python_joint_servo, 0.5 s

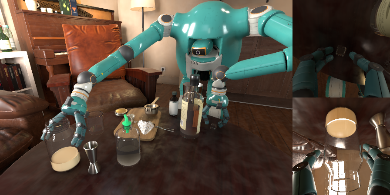R joints 82 46 -34 41 -112 29 79, 824 -351 102, 75 13 -64, -17 99 1, 108, tips 0 -63 147, 12 62 147, -12 62 147. L joints 95 52 -92 119 -122 72 10, 372 105 29, 0 1 -100, 7 -100 -1, 40, tips 0 29 146, 12 -28 146, -12 -28 146. Torso joints 240. Camera 1090 85 402, -85 -40 -35, -42 91 -1
right.servo_j([1.427, 0.809, -0.600, 0.708, -1.960, 0.498, 1.373])
right.gripper.move(0.108)
right.move_thumb(0.000, -0.063, 0.147)
right.move_index(0.012, 0.062, 0.147)
right.move_middle(-0.012, 0.062, 0.147)
left.servo_j([1.655, 0.901, -1.613, 2.073, -2.137, 1.253, 0.182])
left.gripper.move(0.040)
left.move_thumb(0.000, 0.029, 0.146)
left.move_index(0.012, -0.028, 0.146)
left.move_middle(-0.012, -0.028, 0.146)
torso.move(0.240)

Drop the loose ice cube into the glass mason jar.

right.servo_j([1.469, 0.761, -0.589, 0.592, -1.898, 0.480, 1.260])
right.gripper.move(0.110)
right.move_thumb(0.000, -0.063, 0.146)
right.move_index(0.012, 0.063, 0.147)
right.move_middle(-0.012, 0.063, 0.147)
left.servo_j([1.642, 0.893, -1.618, 2.055, -2.154, 1.243, 0.180])
left.gripper.move(0.038)
left.move_thumb(0.000, 0.028, 0.146)
left.move_index(0.012, -0.026, 0.146)
left.move_middle(-0.012, -0.026, 0.146)
